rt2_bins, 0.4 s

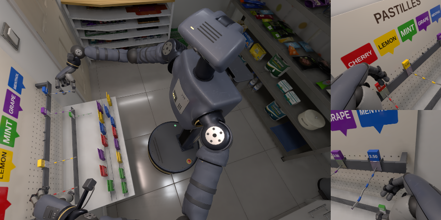R 641 -299 219, 2 71 -71, 100 -2 1, 30, tips 15 24 124, 24 70 125, 6 70 125, -10 40 66, -21 39 59. L 648 219 325, 21 -40 -89, -85 37 -36, 58, tips 15 -10 124, 24 -83 126, 7 -83 126, -10 -40 66, -22 -39 60. Base. Camera 346 311 948, -23 -42 -88, -94 31 9

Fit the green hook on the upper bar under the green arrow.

0 157 145 60 128 128 128 174 128 128 128 128 128 128 128 128 128 128 128 128 128 128 128 97 101 110 166 96 97 100 128 128 128 128 128 128 128 128 128 128 128 128 128 128 128 128 128 128
